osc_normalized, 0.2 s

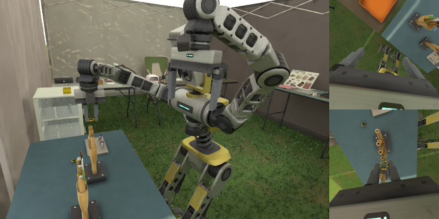R 523 -109 293, 0 0 -100, -98 19 0, 25. L 390 330 478, 0 0 -100, 28 -96 0, 110. Base. Camera 716 672 612, -55 -76 -33, -82 57 5

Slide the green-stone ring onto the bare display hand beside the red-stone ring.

[0.009, -0.015, 0.001, -0.011, 0.001, 0.033, 1.00, 0.000, 0.000, 0.000, 0.000, 0.000, 0.000, -1.00, 0.000, 0.000, 0.000]
